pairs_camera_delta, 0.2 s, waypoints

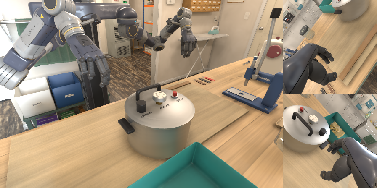R -146 -50 493, -1 87 50, 76 33 -55, 59, tips 15 10 125, 24 84 126, 6 84 125, -10 40 66, -22 39 59. L 257 -239 899, -1 86 51, -16 -50 85, 31, tips 15 -24 124, 24 -70 126, 6 -70 126, -10 -40 66, -21 -39 60. Base. Camera 450, 0 -86 -50

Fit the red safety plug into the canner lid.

done
